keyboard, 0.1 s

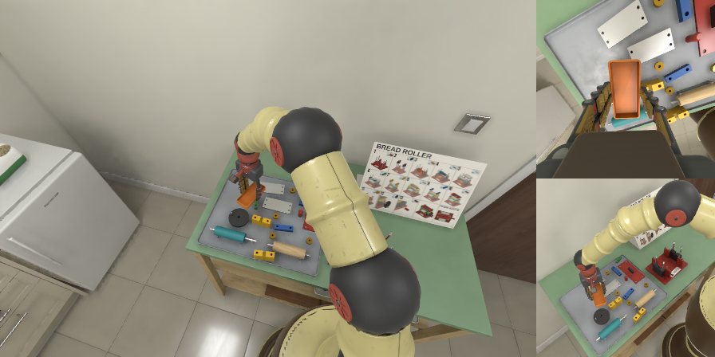R -66 824 574, -1 100 0, 80 1 -59, 57. Base. Camera 974, 0 79 61, 100 0 0

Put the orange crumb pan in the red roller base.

> d21 r8 s9 e3 x9
